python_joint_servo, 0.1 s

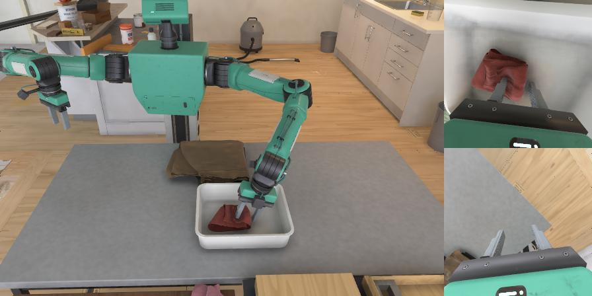R joints 116 66 -96 118 -72 100 -97, 472 -329 205, 0 1 -100, -51 -86 0, 59. L joints 98 47 -110 69 116 -72 22, 711 363 30, 3 -29 -96, -10 95 -30, 46. Torso joints 508. Base. Camera 1509 338 815, -83 -6 -55, -8 100 1
right.servo_j([2.018, 1.154, -1.683, 2.058, -1.265, 1.743, -1.688])
right.gripper.move(0.059)
left.servo_j([1.708, 0.825, -1.920, 1.210, 2.032, -1.249, 0.383])
left.gripper.move(0.046)
torso.move(0.508)
base.move(0.000, 0.000, 0.000)

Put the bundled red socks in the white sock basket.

right.servo_j([2.020, 1.153, -1.682, 2.057, -1.263, 1.745, -1.688])
left.servo_j([1.747, 0.809, -1.979, 1.217, 2.011, -1.249, 0.405])
left.gripper.move(0.055)
torso.move(0.507)
